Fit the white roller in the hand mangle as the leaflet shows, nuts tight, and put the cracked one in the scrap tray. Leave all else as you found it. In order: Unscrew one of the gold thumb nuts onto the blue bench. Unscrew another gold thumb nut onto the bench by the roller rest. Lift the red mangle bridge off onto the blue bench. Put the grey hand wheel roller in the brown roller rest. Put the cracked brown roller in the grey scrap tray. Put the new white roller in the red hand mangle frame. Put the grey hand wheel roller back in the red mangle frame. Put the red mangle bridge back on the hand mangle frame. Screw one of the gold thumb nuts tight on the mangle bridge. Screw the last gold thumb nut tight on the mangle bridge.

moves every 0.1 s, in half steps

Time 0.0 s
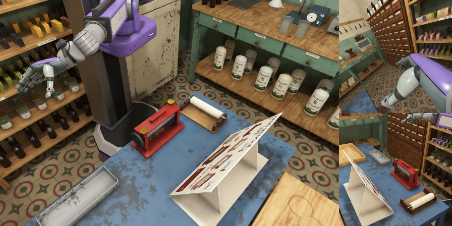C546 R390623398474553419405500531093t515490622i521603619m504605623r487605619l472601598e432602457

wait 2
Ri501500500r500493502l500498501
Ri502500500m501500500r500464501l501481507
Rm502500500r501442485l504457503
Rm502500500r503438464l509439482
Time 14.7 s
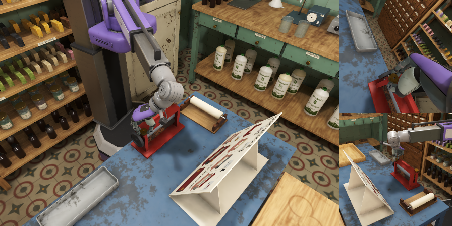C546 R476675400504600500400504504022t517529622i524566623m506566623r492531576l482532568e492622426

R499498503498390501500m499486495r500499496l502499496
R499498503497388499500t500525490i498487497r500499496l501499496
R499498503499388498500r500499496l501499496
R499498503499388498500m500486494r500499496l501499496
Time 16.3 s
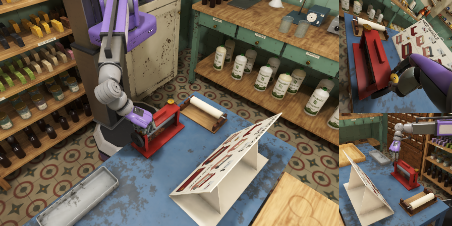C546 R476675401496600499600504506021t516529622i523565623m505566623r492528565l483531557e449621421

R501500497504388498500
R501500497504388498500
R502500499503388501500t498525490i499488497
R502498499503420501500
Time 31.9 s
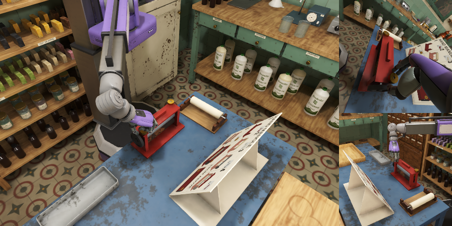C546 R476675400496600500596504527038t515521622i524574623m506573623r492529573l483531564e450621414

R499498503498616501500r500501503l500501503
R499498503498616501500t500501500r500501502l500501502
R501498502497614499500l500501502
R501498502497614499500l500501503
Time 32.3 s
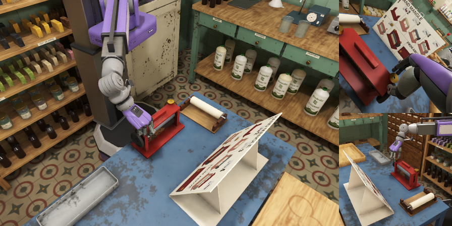C546 R476675401497600504584505446037t515521622i524574623m507574623r492531578l482532569e450621436

R501498502498616501500l500500502
R501498502496612502500
R501498502496608502500
R501498502497610504500
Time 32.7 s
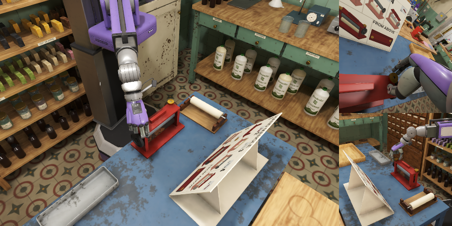C546 R475675401500600505516505401037t515522622i524574623m507574623r491531578l482532570e462621449

R502498499499612503500
R502496499499616503500
R500496500500616504500
R500498500500614504500
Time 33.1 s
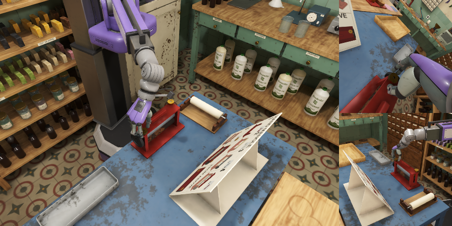C546 R476675401504600504438506422037t515522622i524574623m507574623r491531578l482532570e479621446

R500498500500616504500
R500498500502614504500
R500498500502616504500
R500498500502616504500
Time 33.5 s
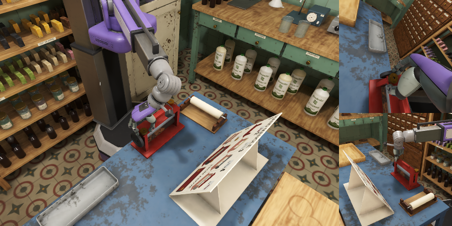C546 R476675401505600500400504495037t515522622i524574623m507574623r491531578l482532570e491621429

R500498500503614501500
R500498500503580501500
R500498500503536501500
R499498503
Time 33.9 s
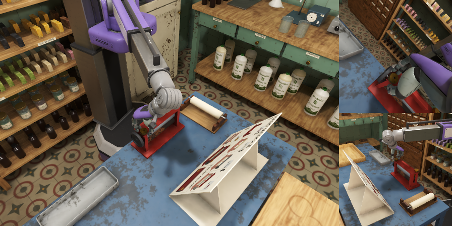C546 R476675401503600498414504550037t515522622i524574623m507574623r491531578l482532570e491622414

hold
Ri500497500m500499500
Rt500504500i500494500m500496500
Ri500493500m500495500
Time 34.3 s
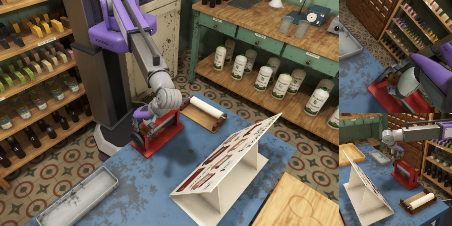C546 R476675401503600498414503551032t515523622i524570623m507571623r491531578l482532570e491622414

Rt500504500i500493500m500495500
R498498501500498500500t500504500i500493499m500495500
Ri500493499m500495500
Rt500499500i500498500m500495500
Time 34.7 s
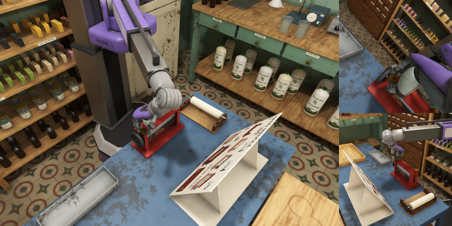C546 R475675401503600498413503550024t515526622i524565623m507566623r491531578l482532570e491622414

R501500502500496500500t500502500i499498500m500499500
R501500502500492500500t501513496i498493498m499495497r500499497l500500499
R500500500500484500500t502523492i498488497m499491496r500499496l501499496
R500498500500470500500t503526490i498485496m499488495
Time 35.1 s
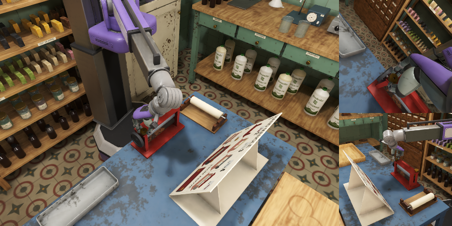C546 R476675401503600499409503541022t515528621i524564623m506565622r492531576l482532567e492622416

R498498501500442500500t502524491r500499496l502499496
R499498503499412498500t502519494i498487497m500490497r500499496l502500496
R499498503499394498500i498489497m500492497r500499496l501500496
R501498502500390500500t502521492i498487497m500490496r500499496l501499496
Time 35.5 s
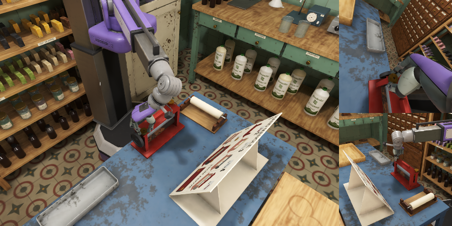C546 R475675401504600502403504477021t516528622i524564623m506564622r492529572l484531562e491621430

R501498502498388501500t501524490i498486496m500489495r500499496l500499496
R501498502497390499500t501526490i497484496r500499496
R499498503498390496500m500488495r500499496l500500498
R499500503498388496500t501525490r500499496l500501498
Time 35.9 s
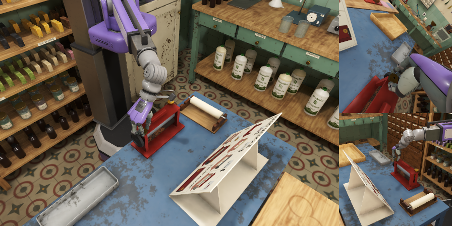C546 R476675401502600505450505413021t516528622i524564623m506565622r492528568l483530559e479621446

R499500503499388498500r500500496
R499498503499390498500
R499498503498392496500
R497500504498394496500r500501497
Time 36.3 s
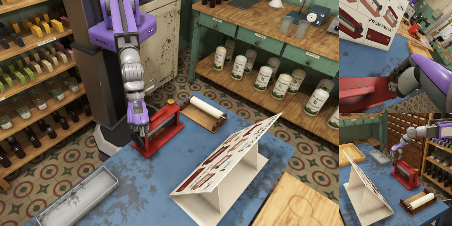C546 R476675401498600504528505404021t515528622i524564623m506565622r492528565l483531557e462621449

R497500504499392498500
R497498504501388497500
R499498503503390496500
R498500501503388496500
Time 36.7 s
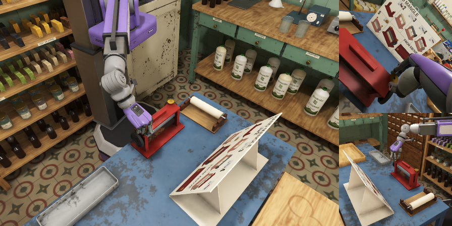C546 R476675401496600502589505454021t514528622i524564623m506565622r492529564l483531557e450621437

R496500502501388497500
R496498502501388497500
R498498501504388498500
R498500501504386500500
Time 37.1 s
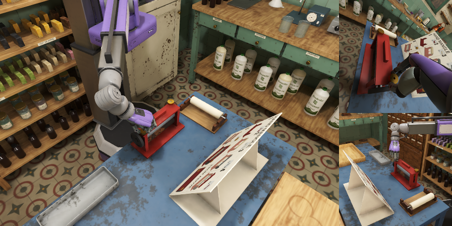C546 R476675401497600498594504534021t514528622i524564623m506565622r492529564l483531557e450621416

R498500501503386501500
R498500501502388499500
R497498499502416499500
R499498498503462501500
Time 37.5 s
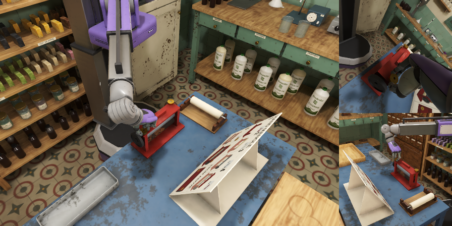C546 R476675401499600497552503586021t514528622i524563623m506565622r492529564l483531557e461622402

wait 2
Rt503518494i499490498m500491497r500500499
Rt501505498i500497499m500497499
Rt500499500i500501500m500501500r499500500l499500500
Rr499500500l500500499
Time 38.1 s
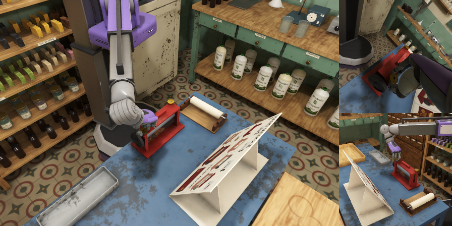C546 R476675401498600497551503586023t514527621i525565623m506566623r492529564l483531557e462622401

R498500501500506500500t500499500i499501500m500501500r500500499l501500500
R500500500500518500500m500501500r501500500l501500500
R500500500500556500500t500497500i499503500m500503500
R500498500500594500500t500494500i499509499m500507499r500500503l500500505
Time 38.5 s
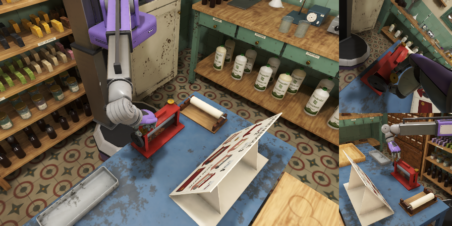C546 R476675401498600498567503574027t514526622i524567624m506568623r493529564l483531556e458622403

R501498502500610500500t500495501i499509499m500507500r499501507
R499498503500614500500t501498500i500506499m500504500r499501505l499500507
R499498503500614500500t501500500i501501500l500501509
R499498503498616501500m500499500r500501503
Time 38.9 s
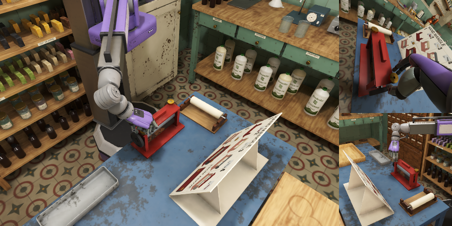C546 R475675401496600502600504501038t515521622i523575623m506574623r492530571l482531563e448621421

R501498502498614501500r500501503l500501504
R501498502497614499500i500499500r500501503l500501502
R501498502496616500500r499501503l500501502
R501496502496614502500l500501502
